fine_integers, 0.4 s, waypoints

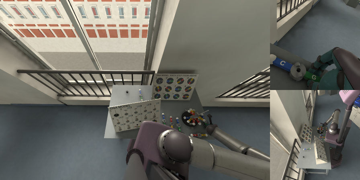R 380 -403 18, 24 8 -97, 33 -94 0, 10, tips 15 35 124, 24 59 126, 6 60 125, -10 40 58, -21 40 52. Base. Camera 4 175 921, 48 18 -86, 36 -93 0
38009,-40301,1801,-30297,-5223,-3976,967,1511,3488,12405,2406,5933,12558,644,5978,12499,-995,4045,5772,-2135,4028,5211,0,0,0

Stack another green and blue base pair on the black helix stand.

38792,-40666,8010,-29870,-6690,-3912,0,1599,4493,12122,2292,5341,12368,613,5485,12310,-989,4147,5629,-2120,4110,5112,-3,1,0
